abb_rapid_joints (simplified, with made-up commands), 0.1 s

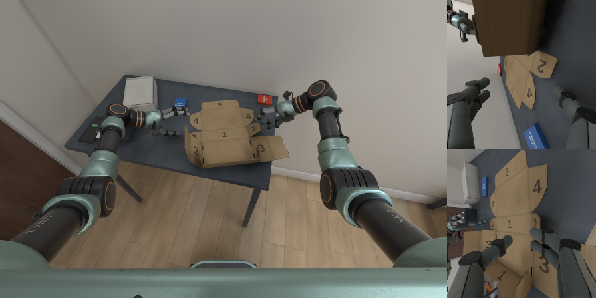R joints 41 9 56 51 -89 86, 661 -154 870, 17 69 -70, 9 -72 -69, 28, tips 0 -23 145, 12 22 147, -12 22 146. L joints 38 13 47 72 -78 -89, 669 171 850, 30 -83 -47, -16 44 -88, 104, tips 0 61 145, 12 -60 147, -12 -61 147. Torso joints 694. Base. Head 0 55. Camera 127 0 1444, 57 0 -82, 0 -100 0
T_ROB_R: MoveAbsJ [41.4,8.5,56.0,51.1,-88.7,86.4], v10, fine, tool0;
T_ROB_R: g_MoveTo 28.2;
T_ROB_R: Set_thumb [0.0,-23.3,145.3];
T_ROB_R: Set_index [11.5,21.6,146.7];
T_ROB_R: Set_middle [-11.5,22.4,146.5];
T_ROB_L: MoveAbsJ [38.3,13.2,46.6,72.4,-78.2,-88.7], v10, fine, tool0;
T_ROB_L: g_MoveTo 104.4;
T_ROB_L: Set_thumb [0.0,61.2,145.3];
T_ROB_L: Set_index [11.5,-59.9,147.1];
T_ROB_L: Set_middle [-11.5,-60.7,146.5];
Set_torso [693.8];
Set_base [0.0,0.0,0.0];
Set_head [-0.1,55.0];

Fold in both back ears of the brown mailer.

T_ROB_R: MoveAbsJ [35.5,12.2,59.7,57.9,-82.0,81.6], v300, fine, tool0;
T_ROB_R: g_MoveTo 28.5;
T_ROB_R: Set_thumb [0.0,-23.4,145.3];
T_ROB_R: Set_index [11.5,21.6,146.0];
T_ROB_R: Set_middle [-11.5,22.3,146.4];
T_ROB_L: MoveAbsJ [38.4,13.2,46.2,72.6,-78.1,-89.1], v20, fine, tool0;
T_ROB_L: g_MoveTo 104.3;
T_ROB_L: Set_thumb [0.0,61.5,145.6];
T_ROB_L: Set_index [11.5,-60.3,147.1];
T_ROB_L: Set_middle [-11.5,-60.4,147.2];
Set_base [0.0,-0.1,0.0];
Set_head [0.0,55.0];
